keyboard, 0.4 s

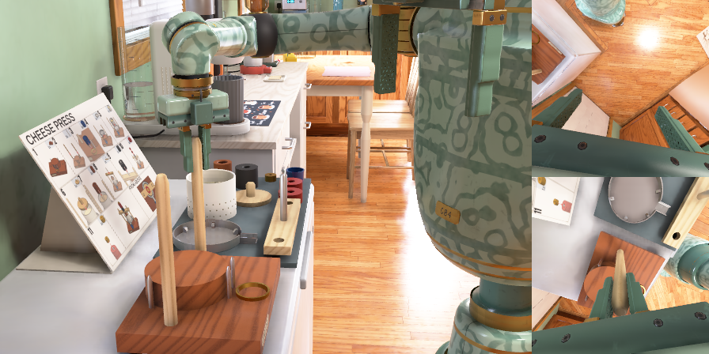R -124 319 1071, 0 100 0, 88 0 48, 19. L 143 106 575, 0 100 0, 48 0 -88, 110. Base. Camera 1375, 0 31 95, 100 1 0

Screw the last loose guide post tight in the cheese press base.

R> f1 e47 x19
